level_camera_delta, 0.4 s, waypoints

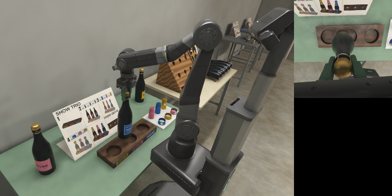R -65 525 851, 0 100 0, 55 0 83, 34. Base. Camera 1609, 5 52 85, 100 -9 0

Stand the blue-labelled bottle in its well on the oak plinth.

R601519625500509499466 B500500500
